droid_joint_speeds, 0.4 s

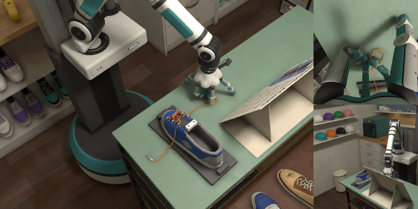R joints -23 27 106 0 47 85, 540 207 18, 0 0 -100, 47 -88 0, 3, tips 0 -8 134, 99 -32 140, 6 7 134, -7 8 134, -97 -32 141. Torso joints 614. Base. Camera 1087 -420 1114, -48 33 -81, 66 75 -8

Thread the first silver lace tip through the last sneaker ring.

[0.00, -0.03, -0.01, 0.00, 0.04, 0.00, 1.00, 0.000, 0.000, 0.000, -0.003, 0.001, 0.002, 0.000, 0.000, 0.000, 0.000, 0.000, 0.000, 0.003, 0.001, 0.001, 0.000, 0.000, 0.000, 0.000]
